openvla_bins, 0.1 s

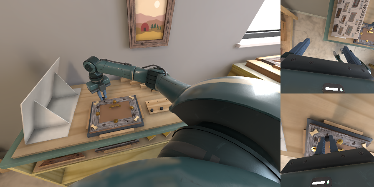R -221 21 631, 0 74 67, 73 -46 51, 16. L -580 -12 175, -7 47 88, 98 -13 15, 110. Base. Head -45 42. Camera 522, 0 -74 -67

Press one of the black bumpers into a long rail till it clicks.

128 130 130 128 128 128 0 128 128 128 128 128 128 255 128 128 128 128 128
